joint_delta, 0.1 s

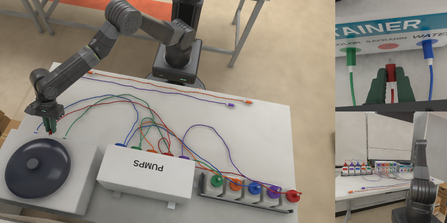R joints 36 56 45 20 56 -44, 679 -438 58, 49 0 -87, 0 -100 0, 14. Torso joints 347. Base. Camera 967 61 972, -46 -4 -89, -20 98 6

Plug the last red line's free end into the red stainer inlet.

R498506493500503498486 B500500500
